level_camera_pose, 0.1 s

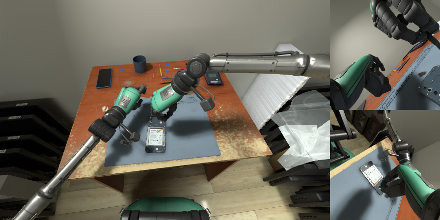R 1 411 277, 5 99 11, -96 8 -28, 0, tips 13 38 124, 21 48 122, 4 54 123, -9 33 67, -19 34 62. L -94 433 400, 26 63 73, -38 76 -52, 10, tips 17 -29 107, 18 -65 108, 6 -43 74, -10 -40 66, -21 -40 60. Base. Head 0 44. Camera 1257, 0 80 60, 100 0 0
R500603319505599511404508472000t500500500i500500500m500500500r500500500l500500500 L476608350526563573462576448010t500500500i500500500m500500500r500500500l500500500 B500500500 E500500

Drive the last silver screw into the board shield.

R501603320498599513428508431000t498508497i500499500m501495497l501500500 Li500501500r500500499
